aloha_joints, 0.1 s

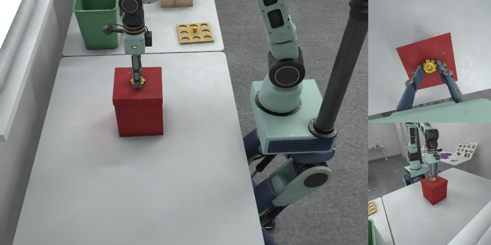R joints 8 15 1 103 -2 60 -6, 487 -63 1005, 3 -3 -100, 1 -100 3, 44. Torso joints 305. Base. Camera 385 997 1857, -3 -70 -71, -100 5 0
[0.144, 0.266, 0.025, 1.792, -0.035, 1.055, -0.112, 0.32, 0.305, 0.000, 0.000, 0.000]

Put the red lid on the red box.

[0.145, 0.272, 0.024, 1.795, -0.035, 1.046, -0.114, 0.30, 0.305, 0.000, 0.000, 0.000]
